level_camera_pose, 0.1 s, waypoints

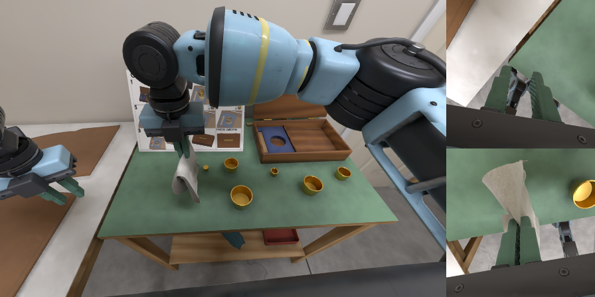R -93 282 254, 0 100 0, 100 0 8, 2. L -351 339 172, 0 100 0, 87 0 50, 25. Base. Camera 483, 0 73 69, 100 0 0
R477571313500600500600500508002 L412585293500600500587500550025 B500500500

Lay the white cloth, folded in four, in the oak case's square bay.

R477571313500600500600500508000 L412585293500600500587500549025 B512468505
